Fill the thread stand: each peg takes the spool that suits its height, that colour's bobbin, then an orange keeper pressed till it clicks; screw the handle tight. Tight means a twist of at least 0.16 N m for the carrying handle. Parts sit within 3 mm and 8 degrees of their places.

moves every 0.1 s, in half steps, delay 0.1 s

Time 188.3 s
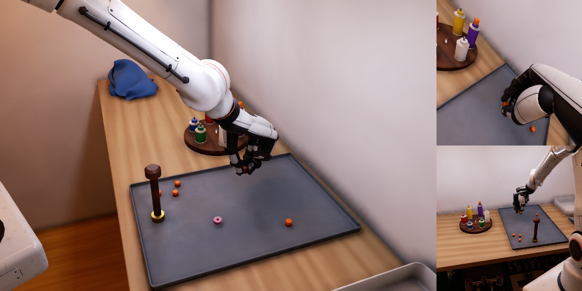C532 R521626433500600499581501559003t520555676i534581679m508577677r486560580l469559572e418503379

R453478591502494501500
R453478591502494501500
R453480591502494501500
R453480591502494501500t503513496i498489496r500501499
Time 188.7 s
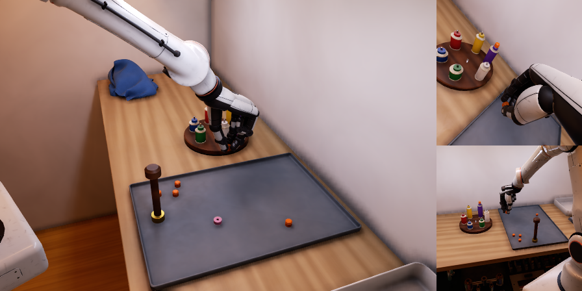C532 R511621453500600499578501563003t520555676i534581679m508577677r486560580l469559572e413503384

R453482591502494501500
R452484588502494501500
R451486590502494501500
R453486591503494499500
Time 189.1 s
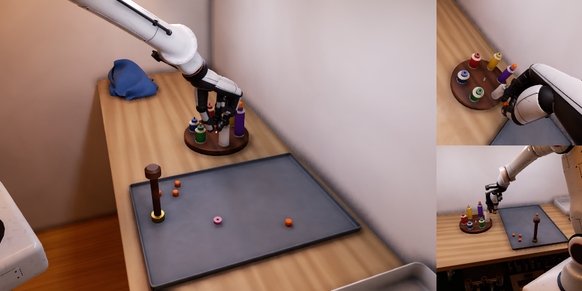C532 R501618473499600499575501566002t520555676i535581679m508577677r486561579l469559572e411503390

R453490591
R453496591502496501500
R455504583502496501500
R461514572
